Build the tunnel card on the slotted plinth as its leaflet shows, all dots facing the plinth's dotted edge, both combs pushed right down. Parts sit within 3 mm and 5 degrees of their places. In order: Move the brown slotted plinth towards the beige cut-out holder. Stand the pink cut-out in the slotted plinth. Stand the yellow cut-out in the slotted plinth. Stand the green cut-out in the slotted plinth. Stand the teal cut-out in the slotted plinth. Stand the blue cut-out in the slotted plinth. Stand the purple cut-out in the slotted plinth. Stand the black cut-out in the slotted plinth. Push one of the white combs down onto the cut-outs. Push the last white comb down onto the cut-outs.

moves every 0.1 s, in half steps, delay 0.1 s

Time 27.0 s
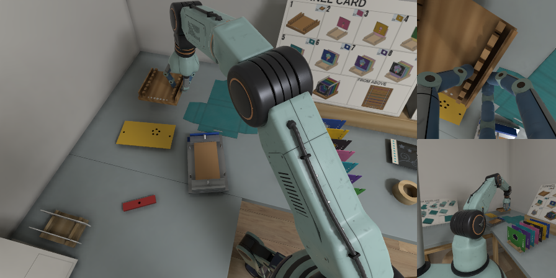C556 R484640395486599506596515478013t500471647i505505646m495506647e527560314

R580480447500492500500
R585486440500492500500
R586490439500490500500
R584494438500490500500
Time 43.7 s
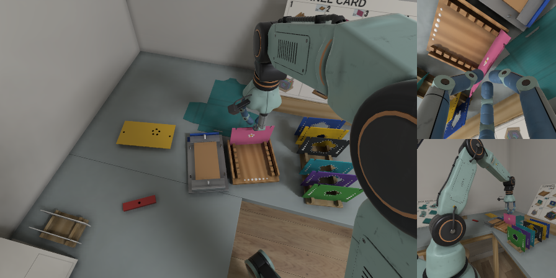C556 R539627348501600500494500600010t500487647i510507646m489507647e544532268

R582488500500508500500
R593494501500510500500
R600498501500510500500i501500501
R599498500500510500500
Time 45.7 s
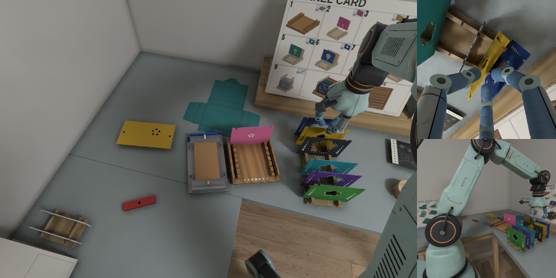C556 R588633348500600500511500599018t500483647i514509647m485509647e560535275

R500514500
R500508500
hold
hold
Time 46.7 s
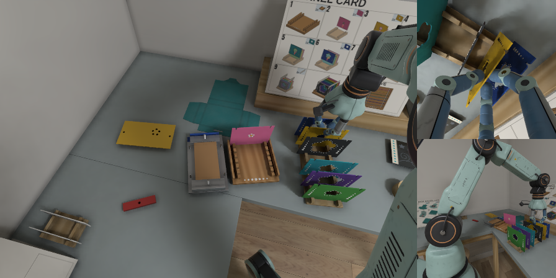C556 R588635348500600500511500599008t500489647i510506647m489506647e560535276

Rt500501499i494496499m505497500
R500498500t500504498i496496497m503498498
R500496500t500507496i493494494m506495495
R500486500t500510495i492494493m508495494
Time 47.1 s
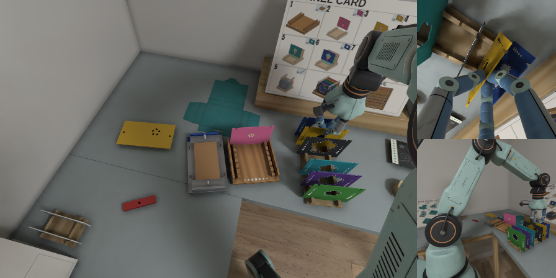C556 R588635348500600500511500599002t500490647i506505648m492505647e560535275

R500472500m507495495
R498454499
R496432499t500508496i491494494m507495495
R484418498
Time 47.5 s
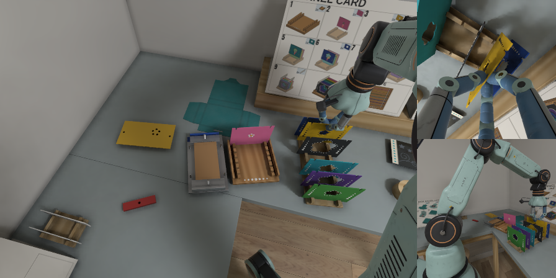C556 R588627348500600500511500599001t500491647i506505646m493505646e559533272

R467414498500498500500
R445426497500494500500
R425450495498492499500
R407472495498490499500
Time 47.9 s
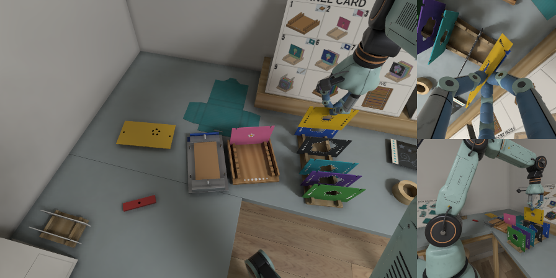C556 R577609347500600500507500600000t500491647i506505646m493505646e554530265

R401490493499490502500
R399500493500490503500
R401508493500490503500
R401518493500490500500
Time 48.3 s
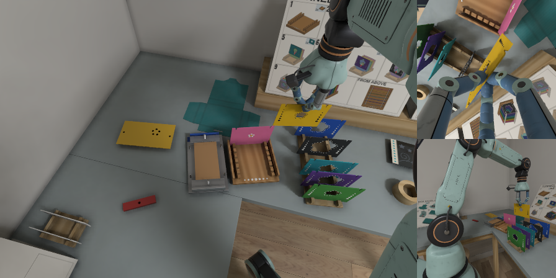C556 R555608346500600500500500600000t500491647i506505646m493505646e549528261

R406532494499490502500
R420550494499492502500
R441570497500494503500
R464568499500496503500i492493495m507495496
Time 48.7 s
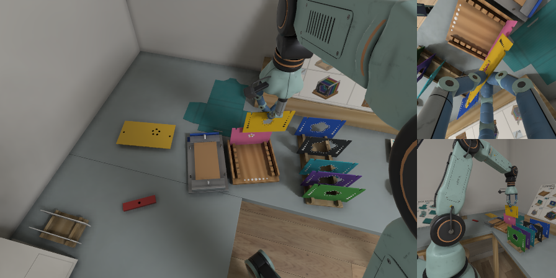C556 R539617345501600500494501600000t500491647i506505646m493505646e545529263

R484554498
R496534499
hold
hold
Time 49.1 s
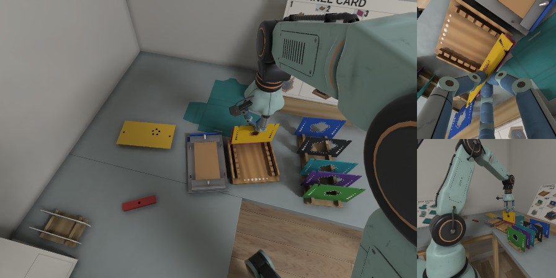C556 R535627345500600500493500600000t500491647i506505646m493505646e544531265

hold
R500502497
R499506494
R499508494501498498500
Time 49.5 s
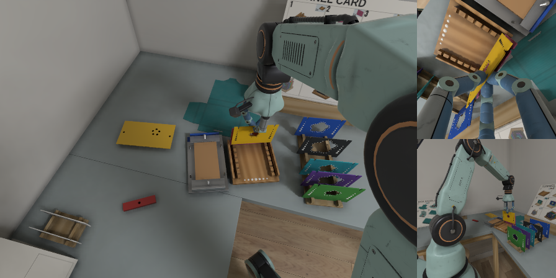C556 R535628344500600500493500600000t500491647i506505646m493505646e544530265

R500510497
R500510497
R500512497
R498512499
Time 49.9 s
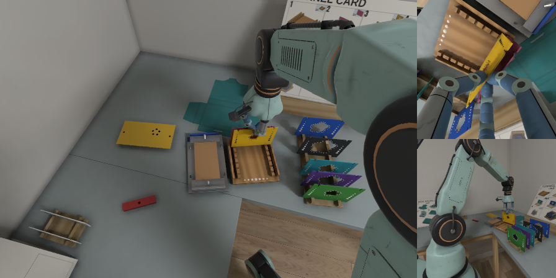C556 R535630343500600500492500600000t500491647i506505646m493505646e544531265

R499512502
R500510503
R500510503
R500512503
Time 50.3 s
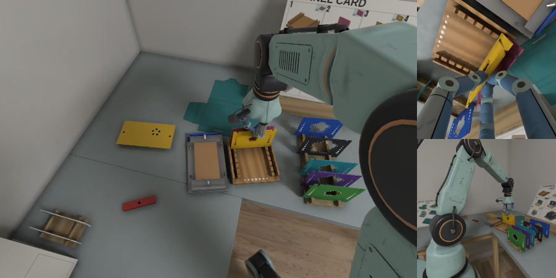C556 R535632344500600500492500600000t500491647i506505646m493505646e544531266

R500510503
R499506502
hold
hold
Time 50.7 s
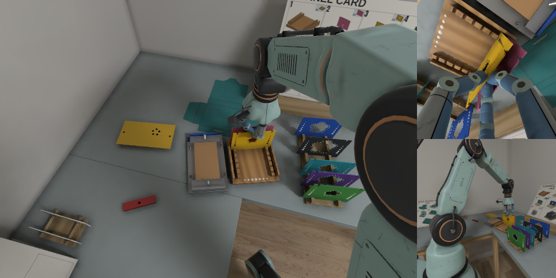C556 R535634344500600500492500600001t500491647i506505646m493505646e544532267

hold
Rt500505498i496496497m504497498
R501500498t500501500i499500500m501500500
R501498498t500498500i502501500m498501500
R500496500t500496500i503502500m497502500
R500490500m498500499
R500484500
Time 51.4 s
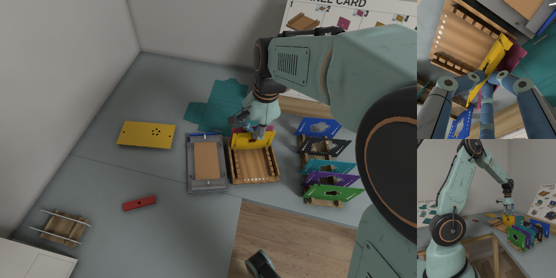C556 R535633344500600500492500600006t500488647i508507647m491507646e544531266

R500478500i502500500
R504474495i502500500m499500501
R521476481500502500500i502500500
R543480464500506500500
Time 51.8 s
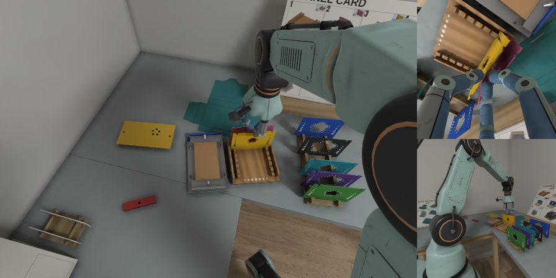C556 R536628343500600500492500600009t500487647i510507647m490506646e545530263

R561486450500508500500m499500500
R571492443498508499500
R573496439498508499500
R574498438498508499500
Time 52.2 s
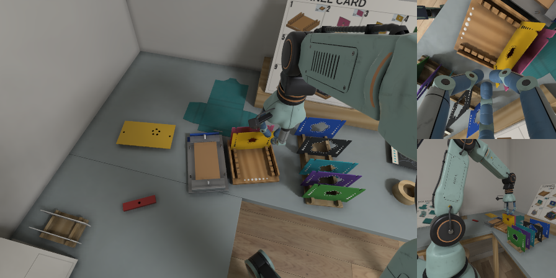C556 R550625332500600500498500600010t500487647i511507647m489506646e547525252

R574500438498508499500
R574500438498508499500
R576500439498508499500
R576502439498510499500
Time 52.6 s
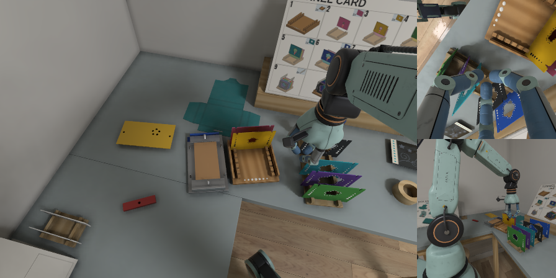C556 R568625317499600500505500600010t500487647i511507647m489506646e547523242

R572504441498508499500
R567506445498508499500
R550508457500506497500
R532508473500504497500
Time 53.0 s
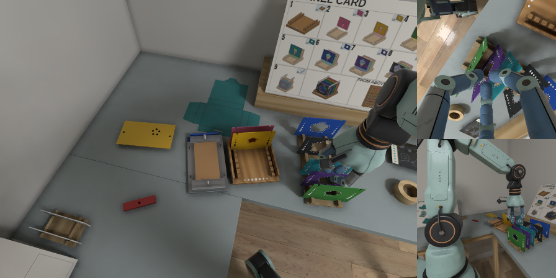C556 R581626306499600500511500599010t500487647i511507647m489506646e546523238

R515506489
hold
hold
R500500500
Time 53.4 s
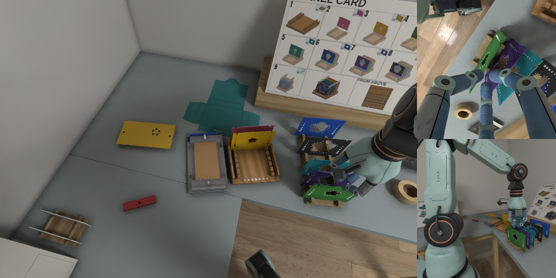C556 R583627304500600500511500599010t500487647i511507647m489506646e545523238

R500502500t500496499i504501500m497502500
R500512500
R501522498
R501528498t500499500i502501500
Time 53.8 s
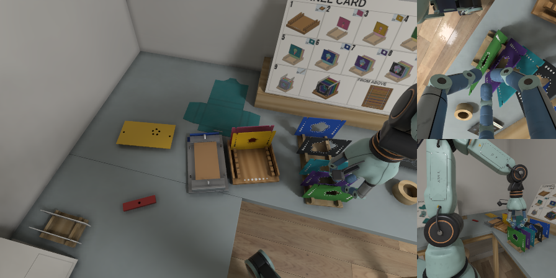C556 R583630304500600500511500599017t500483646i514508647m486508646e546523239

R500528500
R499522502
R500516500
R500508500
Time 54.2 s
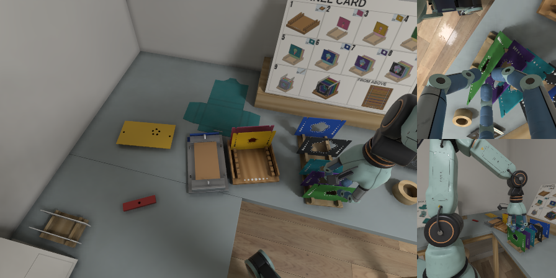C556 R584635304500600500511500599018t500483646i515508647m486508646e547523242

hold
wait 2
Rt500504500i496498500m504498500
hold
Rt500505500i496498500m504498500
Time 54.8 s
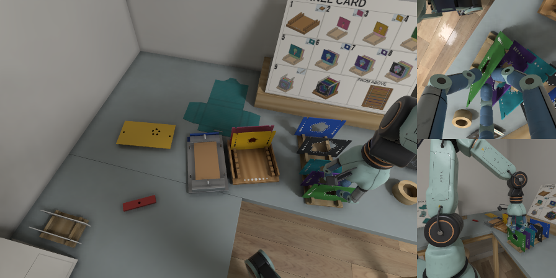C556 R584635304500600500511500599013t500486646i513507647m488507647e547523242

Rt500505500i495497500m504498500
Rt500504500m504498500
Rt500505500i495497500m504497500
Rt500499500i495497500m504497500
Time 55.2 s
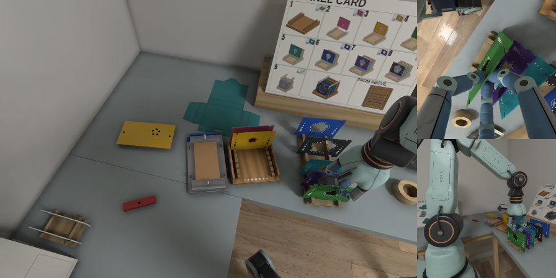C556 R584635304500600500511500599004t500490647i509505647m492505647e547523242

Rt500501499m501499499
Rt500505498i495497497m505497497
Rt500509496i493495494m508495494
R500498500t500509496i493495494
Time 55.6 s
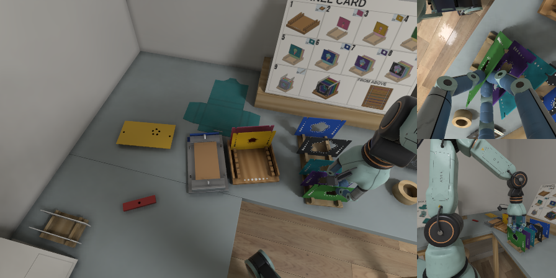C556 R584635304500600500511500599001t500490647i506505647m493505646e547523242

R500494500t500509496i492494495m509494495
R500484500t500508496
R500474500m508494495
R497456500m508493495
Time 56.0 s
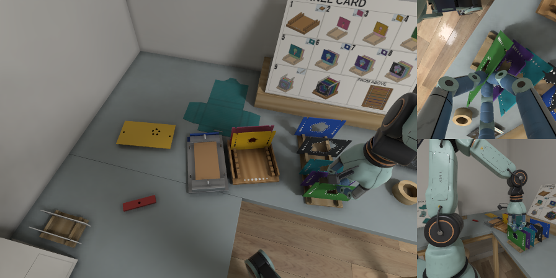C556 R583631304500600500511500599000t500491647i506505647m494505646e547523240

R495434504
R487418511500498500500
R473414520
R458424531499496502500i493493494m507493495
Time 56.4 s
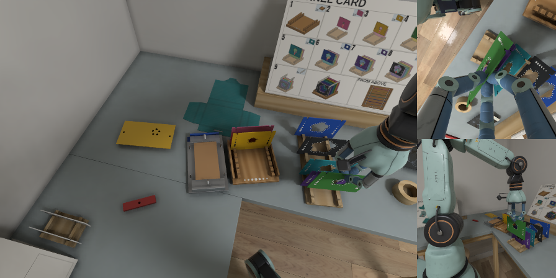C556 R580615306500600501511499599000t500491647i506505647m494504646e544523233

R444438543499492502500
R431454554499492502500
R426472558499492502500
R422484560500490500500
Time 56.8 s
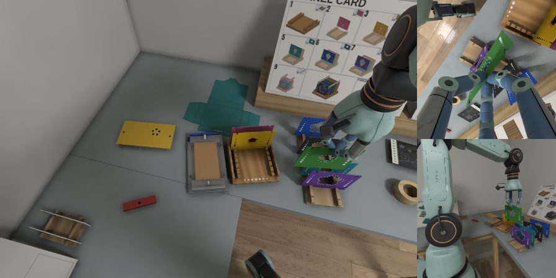C556 R567604317500600500505500600000t500491647i506504646m494504646e546522235

R419496560502490501500
R419508560500492503500
R421518561500492503500
R426532558502492501500
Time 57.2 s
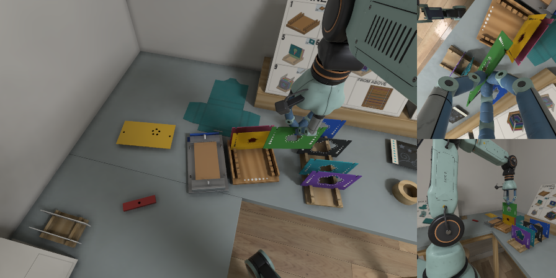C556 R547606331501600499497501600000t500491647i506504646m494504646e547524245

R431550551502492501500
R445566542500494503500
R461578531500494503500
R477574518
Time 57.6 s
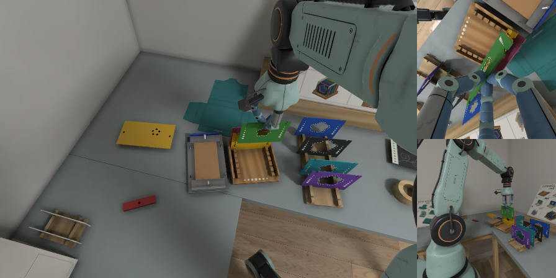C556 R536620339501600499493501600000t500491647i506504646m494504646e545527258

R490556507i494493496m506493496
R496534502
R499514502
R500504500
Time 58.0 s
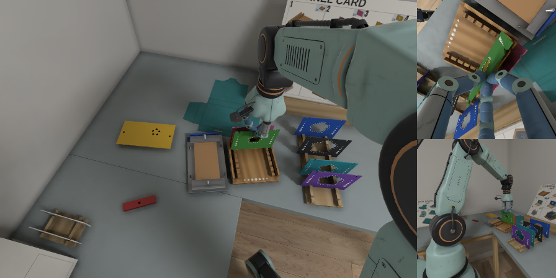C556 R536627340500600500493500600000t500491647i507504647m494504646e545529261

hold
hold
R500502500
R501506498501500498500
R501510498501500496500
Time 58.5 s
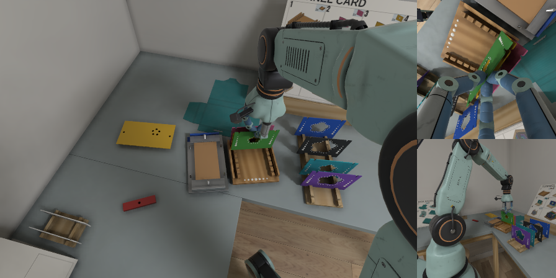C556 R536627340500600500493500600000t500491647i507504647m494504646e545529261

R500510497
R500512500
R500512500501502498500
R500512500
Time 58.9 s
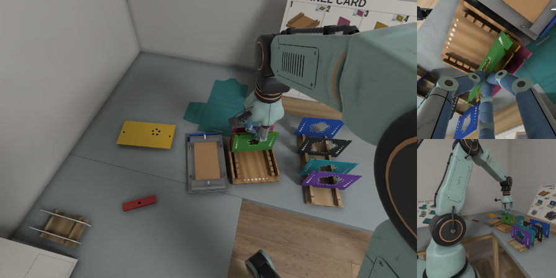C556 R536630340503600500494500600000t500491647i507504647m494504646e544529262

R500510500500500500500
R500510500
R502512501
R500512500
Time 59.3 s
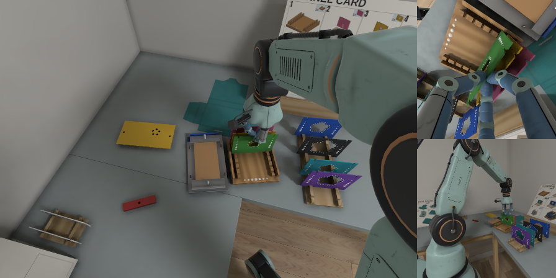C556 R536633340502600500493500600000t500491647i507504647m494504646e544530263

R500510500t500509496i495493496m505492496
hold
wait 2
Rt500505498i497496498m503496498
R501500498t500501500i500499500m500499500
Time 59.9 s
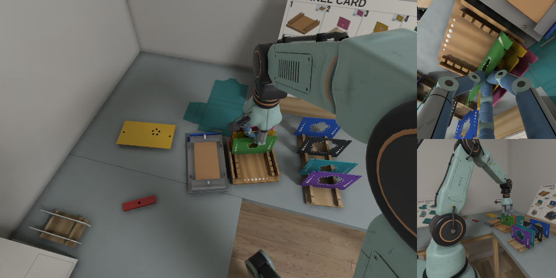C556 R536634340502600500493500600001t500490647i507504647m493504646e544530264

R500498497t500498500i502501500m498501500
R498496499t500496500i504502500m496502500
R500490500t500497499
R500484500
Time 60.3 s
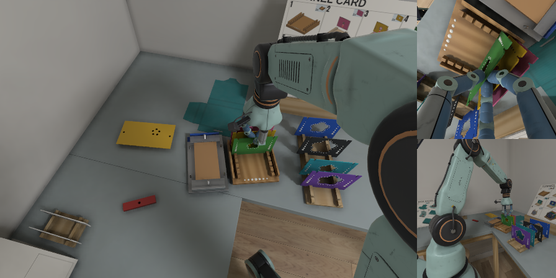C556 R536633339502600500493500600007t500487647i509506647m491506647e544530263

R500478500
R506474499
R527476490500502500500
R553480481500506500500t500501500
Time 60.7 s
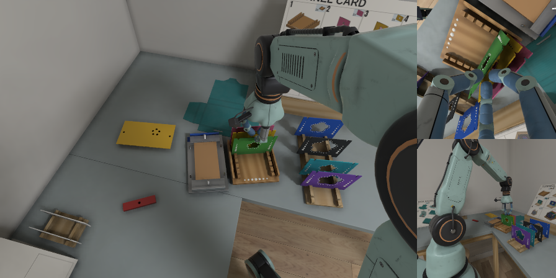C556 R537628339502600500493500600010t500486647i511506647m489506647e545528260

R574486472499508502500
R587492469499510502500
R592498468500510500500
R593498466500510500500
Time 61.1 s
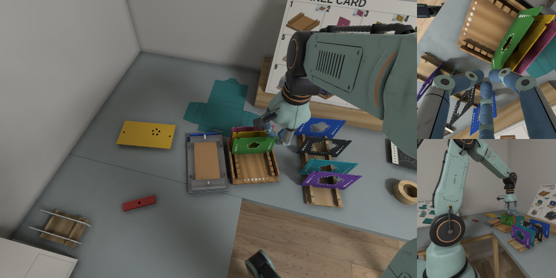C556 R556625332501600500501500600009t500487647i511506647m489506647e548526254

R593500466498510499500
R593502466498510499500
R589504468500508500500
R583506471500508500500
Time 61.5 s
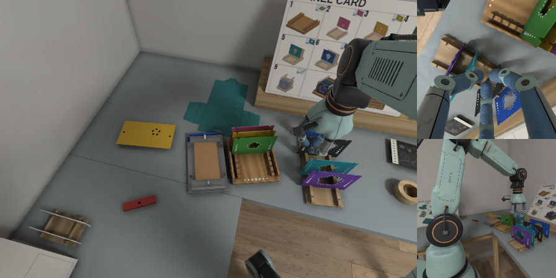C556 R576626325499600500508500600009t500487647i511506647m489506647e550525251

R562508478498508499500
R539510486
R517508493
hold
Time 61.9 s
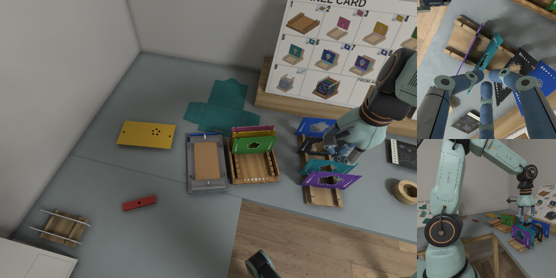C556 R585627322499600500511500599009t500487647i511506647m489506647e552525252

hold
hold
R502500501
Rt500496500i504502500m496502500
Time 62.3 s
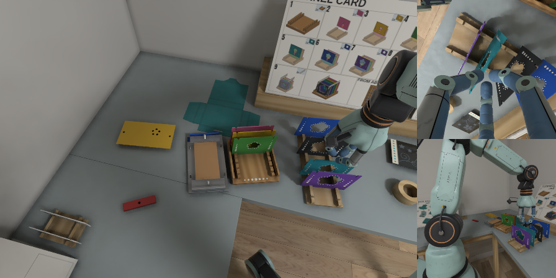C556 R585627322500600500511500599009t500487647i511506647m489506647e552525252

R500510500
R500522500
R502528501m498501500
R500528500
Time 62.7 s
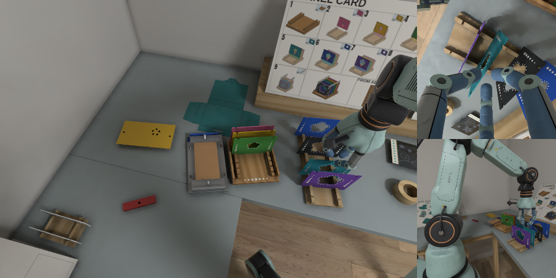C556 R586632322500600500511500599017t500483647i515508647m486508647e552526254

R500522500
R500514500
R500508500
hold
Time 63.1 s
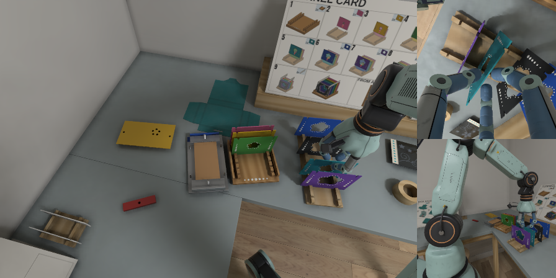C556 R586635322500600500511500599018t500483647i515508647m485508647e553526256

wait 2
Rt500505500i495497500m504498500
hold
Rt500505500i495497500m505498500
Rt500505500i494497499m505497500
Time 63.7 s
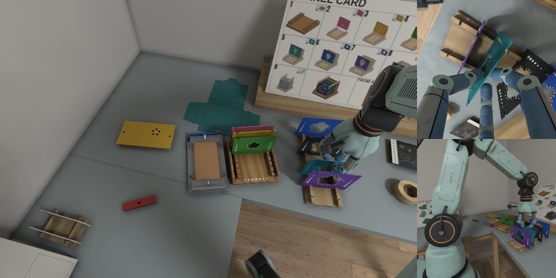C556 R586635322500600500511500599010t500487647i511506647m488507647e553526256

Rt500505500i494497500m505497500
Rt500501500i499499500m505497500
R500498500m505497499
R500494500t500505497i495496496m504497497
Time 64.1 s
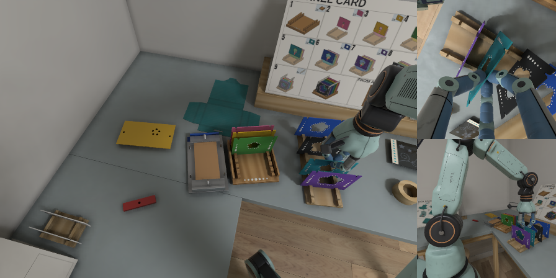C556 R586635322500600500511500599004t500489648i508505648m492505648e553526256

R500484500t500509496i490494494m506495495
R500474500t500510496i489494494m507495495
R488462503t500509496m507495495
R467450508500496500500i492493495
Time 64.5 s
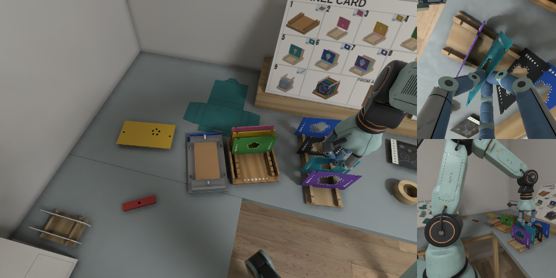C556 R585630322500600500511500599000t500491647i506505646m493504646e552525253

R441452517500494500500m507494495
R419468523500492500500
R407482526500490500500
R404492527499490502500
